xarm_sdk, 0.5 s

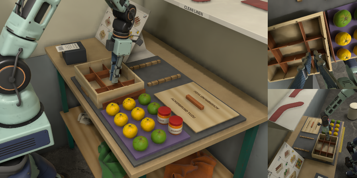R 428 170 105, -17 5 -98, -1 -100 -5, 11. Base. Camera 3 -767 700, 41 74 -54, 87 -49 0
arm.set_servo_cartesian([427.7, 170.4, 104.6, -177.3, 10.0, 0.0])
arm.set_gripper_position(69)
base.move(0.0, 0.0, 0.0)

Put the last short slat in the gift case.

arm.set_servo_cartesian([390.6, 91.5, 110.9, -169.5, 0.6, 3.7])
arm.set_gripper_position(62)
base.move(-0.2, -0.2, 0.0)
